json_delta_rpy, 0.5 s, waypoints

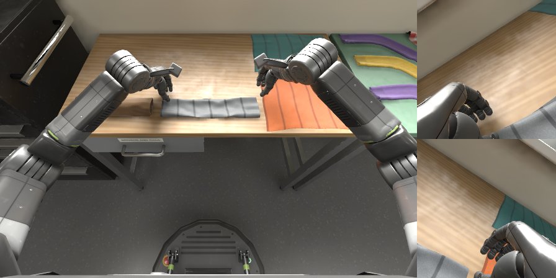R 586 -176 830, 6 14 -99, 100 1 6, 28, tips 15 25 125, 21 68 125, 4 68 125, -12 69 122, -28 71 109. L 588 139 802, 6 -14 -99, -100 -1 -6, 28, tips 15 -26 124, 21 -68 125, 4 -69 125, -13 -69 122, -28 -71 109. Base. Head 0 52. Camera 133 0 1272, 50 0 -86, 0 -100 0

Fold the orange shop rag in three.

{"right": {"position": {"x": -0.2, "y": 0.0, "z": 0.1}, "thumb": {"thumb_x": 0.2, "thumb_y": 0.5, "thumb_z": -0.2}, "index": {"index_x": 0.0, "index_y": 0.1, "index_z": 0.0}, "middle": {"middle_x": 0.0, "middle_y": 0.1, "middle_z": 0.0}, "ring": {"ring_x": 0.0, "ring_y": 0.1, "ring_z": 0.0}, "little": {"little_x": 0.1, "little_y": 0.2, "little_z": 0.0}}, "left": {"position": {"x": 7.5, "y": 10.5, "z": 10.2}, "thumb": {"thumb_x": -0.6, "thumb_y": 0.5, "thumb_z": 0.0}, "index": {"index_x": 0.0, "index_y": -0.1, "index_z": 0.0}, "middle": {"middle_x": 0.0, "middle_y": -0.1, "middle_z": 0.0}, "ring": {"ring_x": 0.0, "ring_y": -0.1, "ring_z": 0.0}, "little": {"little_x": 0.0, "little_y": -0.2, "little_z": 0.0}}, "head": {"pan": -0.1, "tilt": 0.0}}
